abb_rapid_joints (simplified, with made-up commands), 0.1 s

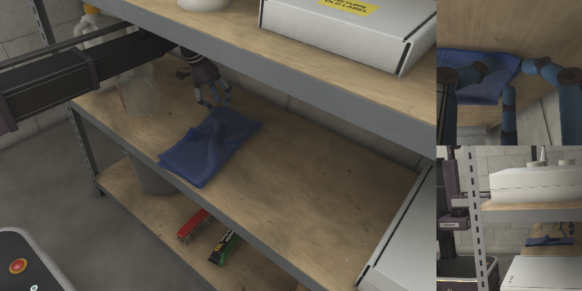R joints 2 171 171 -19 -77 10, 883 -116 559, 21 -33 -92, 96 -13 27, 35, tips 0 -25 147, 22 13 147, -22 13 147. Torso joints 305. Camera 223 -709 1176, 55 50 -67, 67 -74 1
MoveAbsJ [2.5,170.8,170.8,-19.4,-77.0,9.6], v10, fine, tool0;
g_MoveTo 35.0;
Set_thumb [0.0,-25.5,147.0];
Set_index [21.8,12.9,146.8];
Set_middle [-22.3,12.7,146.6];
Set_torso [304.8];

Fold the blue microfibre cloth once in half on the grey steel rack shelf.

MoveAbsJ [4.0,186.4,186.4,-14.1,-83.7,6.7], v800, fine, tool0;
Set_thumb [0.0,-26.0,146.9];
Set_index [21.3,12.6,146.7];
Set_middle [-21.8,12.6,146.6];
